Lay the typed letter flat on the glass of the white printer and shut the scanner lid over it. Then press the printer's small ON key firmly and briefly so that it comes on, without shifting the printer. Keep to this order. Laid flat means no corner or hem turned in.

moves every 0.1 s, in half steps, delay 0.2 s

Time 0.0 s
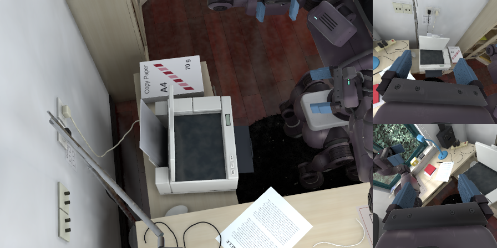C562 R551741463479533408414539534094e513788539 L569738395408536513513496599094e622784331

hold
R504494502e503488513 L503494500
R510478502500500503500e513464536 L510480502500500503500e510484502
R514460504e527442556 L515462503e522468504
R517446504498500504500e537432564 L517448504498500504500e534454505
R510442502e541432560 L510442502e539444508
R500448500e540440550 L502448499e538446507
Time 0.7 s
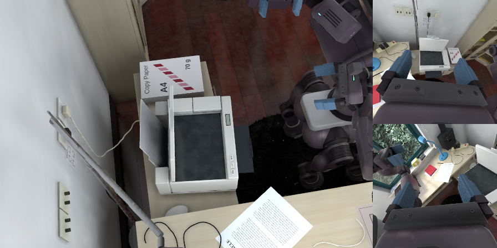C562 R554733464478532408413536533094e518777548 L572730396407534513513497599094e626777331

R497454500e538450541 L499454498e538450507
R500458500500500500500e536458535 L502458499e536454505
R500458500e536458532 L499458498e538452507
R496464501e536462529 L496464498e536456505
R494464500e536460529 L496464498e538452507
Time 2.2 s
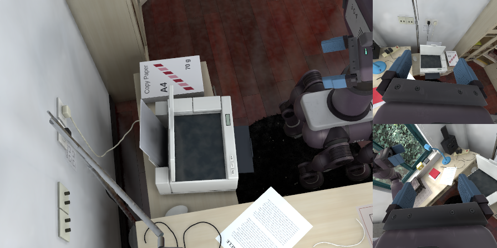C562 R551709463479533408414539533094e542750568 L569706395408537513513497599094e650744335

L491506487505496506500
L464524468510490512497
L440542446517486517500
L435546437520482523495
L434550436522478523500
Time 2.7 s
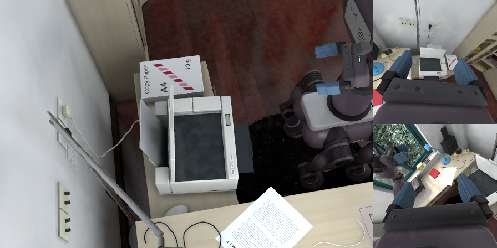C562 R551709463479533408414539533094e541749568 L562710389405529510507490599094e646754334

R501498502 L433552439522478523500
L433558441522478523500e474592507
L437560443522476523496e468596512
L444562451524476522500
L449564457524476522500
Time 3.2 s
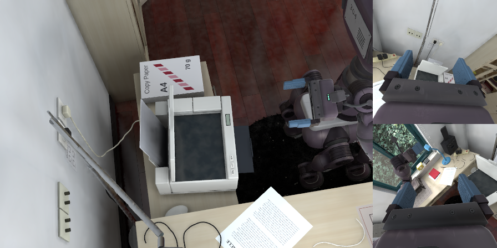C562 R551708464479533408414539533094e542749568 L546722376401511497494471595085e641773334

L454568466523474520500
L458572470523474517496e457600542
L466574482523472517500
L474578491522472516500
L482580500522470516500
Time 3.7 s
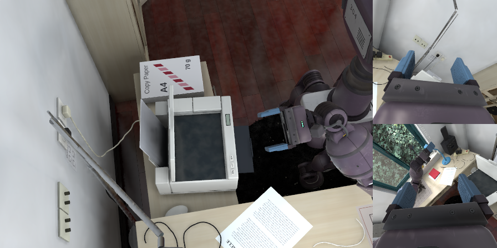C562 R551708463479533408414538533094e542749568 L533740366403497475480448583081e632797341

L490584506520470514495
L497588515522468513500
L504590523520468511500e481594588
L511594531520468511500
R500500500 L517598535518468511496
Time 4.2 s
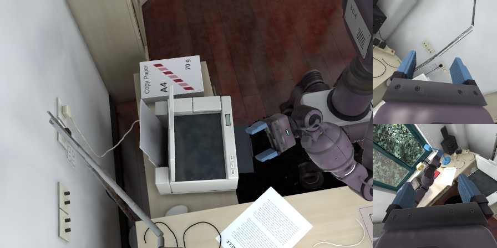C562 R551708463479533408414538533094e542749568 L530762368414494449468429563076e625822358

L524600537519468513500
L531602539519468513497
L534604539520468511500
L536604538518470511500
L536604535519470513500
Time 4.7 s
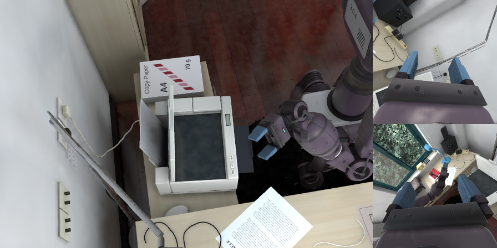C562 R551708463479533408414538533094e542749568 L537790378435499424461415535069e630847389

L539606533520472514495
L541606528520472514500e549530571
L542608521523474514500e549522563
L542610514524476516500e548518559
L542612511526476517496e548514559
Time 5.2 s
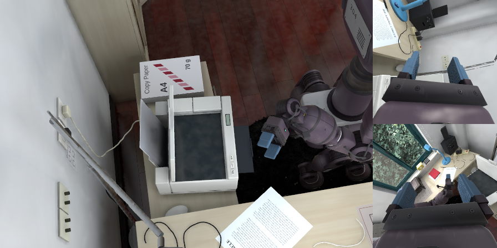C562 R551708463479533408414538533094e542749568 L547818386455508411466406509064e643856409

L539614506526476517500e543510553
L538612501527478519497
L539614496527478519500
L536612490527480519500
L527606482523484514500
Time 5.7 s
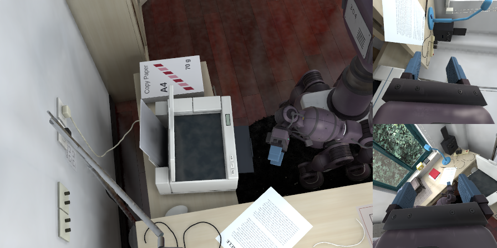C562 R551708463479533408414538533094e542749568 L556845387470522407480403483057e653859420

L517596477516490510500
L507578475510494505500
L500558476
L497530484
hold
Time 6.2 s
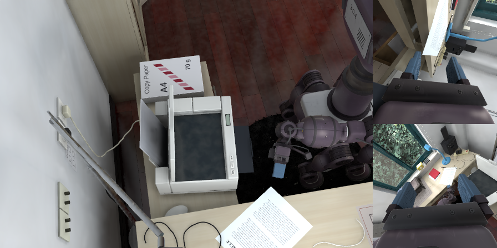C562 R551708463479533408414538533094e542749568 L561869381478534408492406467057e659859424

hold
hold
hold
L495502485
L491504468
L486504456
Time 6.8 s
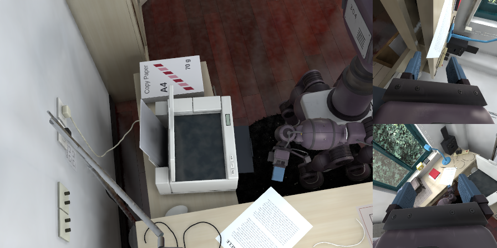C562 R551708463479533408414538533094e542749568 L560871380478534409492406467057e658859423

L485504455
L487506458
L490504464
L494504478
Le496500490
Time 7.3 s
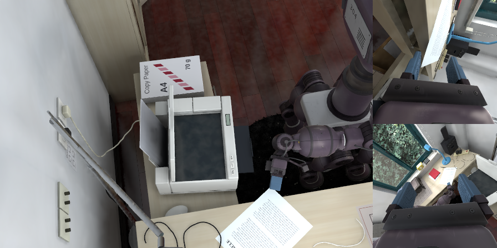C562 R551708464479533408414538533094e542749568 L557873370478534408492406467057e655859418

hold
L500498500500498500460
L500498500500498500460
L500500500500500500460
L500500500500500500460
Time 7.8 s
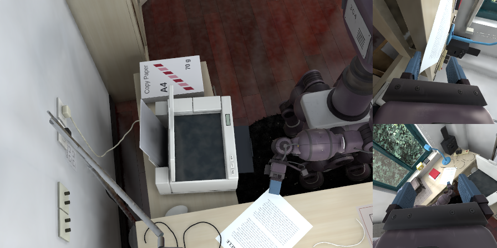C562 R551708463479533408414538533094e541749568 L556873367479534408492406467057e653859416

L500500500500500500461
hold
hold
hold
hold
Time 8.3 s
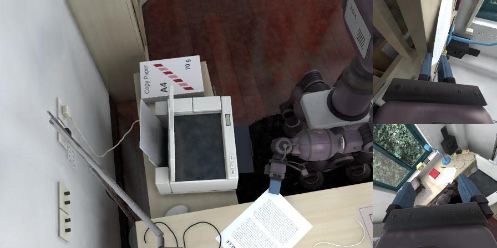C562 R551708463479533408414538533094e541749568 L556873368479534408492406467017e653859416

hold
L498496501
L498482510503504500500
L494462518506506500500
L490444525509512498500
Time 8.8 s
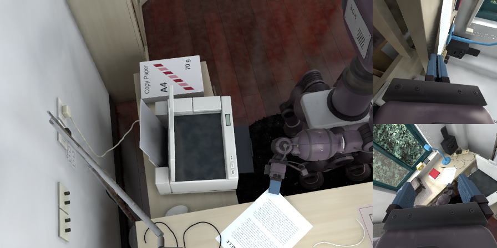C562 R551708463479533408414538533094e541749568 L556872368478534408492406467001e654859416

L485430526509518495500
L481420527512526495500
L480416526512528495500e494496478
L483428523510526496500
L486448517506518498500
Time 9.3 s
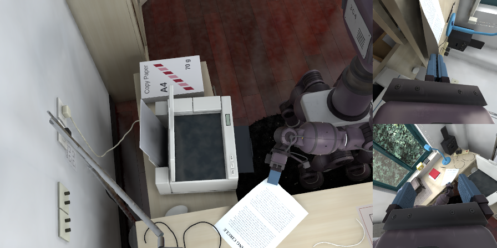C562 R551708463479533408414538533094e541749568 L553858374467541415484409462001e654859416

L492472509504510499500
hold
hold
hold
hold
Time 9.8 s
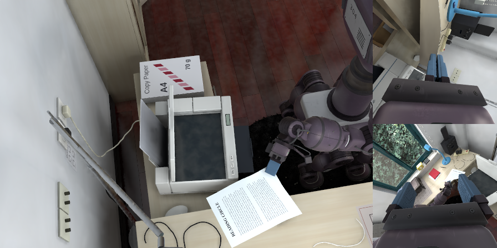C562 R551708463479533408414538533094e542749568 L551846378457547423477412459001e652858413

hold
hold
L490484498502510499500
L478466496502520496500
L467448492503528495500
L461440492506534495500
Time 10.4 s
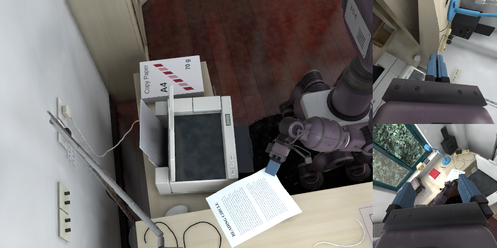C562 R551708464479533408414538533094e542749568 L550845377455547424476412460001e652858412

L458434491508538493500
L458434491508540493500
L459434493506540492500
L461434494506538492500
L460432497506538495500
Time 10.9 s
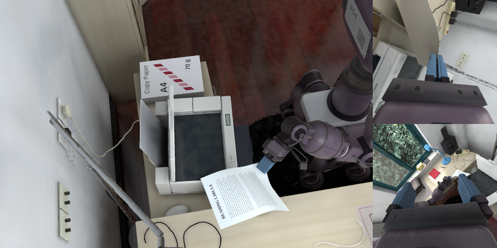C562 R551708463479533408414538533094e542749568 L539828376435554446457416467001e640852394

L462430502506538495500
L464430507506538492500
L466428513506540492500e441458456
L470428521505540493500e440456465
L472424529503538495500e438454469
